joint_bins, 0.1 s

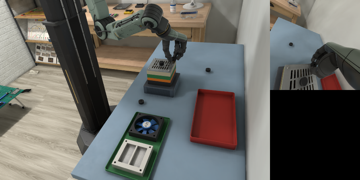R joints 16 12 102 37 -103 -67, 552 -5 151, 1 0 -100, 45 89 0, 18, tips 20 37 148, 32 75 150, 8 75 149, -14 50 69. Torso joints 770. Camera 876 -818 623, -46 66 -60, 86 50 -12

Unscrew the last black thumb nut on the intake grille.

126 120 138 117 142 153 42 128 127 129 128 128 128 128 129 128 128 128 128 128
